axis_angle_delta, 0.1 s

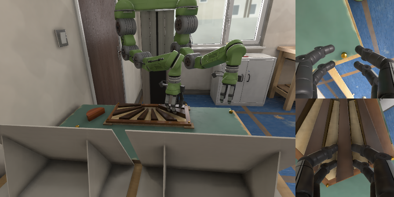R 480 131 61, 1 2 -100, -87 49 0, 21, tips 19 -18 146, 18 18 146, -18 22 147, -18 -22 147. L 415 406 94, 1 0 -100, -91 42 -1, 38, tips 18 27 147, 18 -27 147, -18 -27 146, -18 27 147. Base. Camera 1261 111 472, -90 -14 -41, -13 99 -4

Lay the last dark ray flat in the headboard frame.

right position: 0.2 0.3 -0.7; rotation: 0.81 -0.53 0.27 0.4; gripper: 0.6; thumb: 0.0 1.2 -0.5; index: 0.0 -1.7 -0.6; middle: 0.0 -2.2 -0.8; ring: 0.0 2.1 -0.8
left position: 0.0 0.0 0.0; rotation: 0.42 0.71 0.56 0.1; gripper: 3.8; thumb: 0.0 0.0 0.0; index: 0.0 0.0 0.0; middle: 0.0 0.0 0.1; ring: 0.0 0.0 0.0
base: 0.0 0.0 0.0
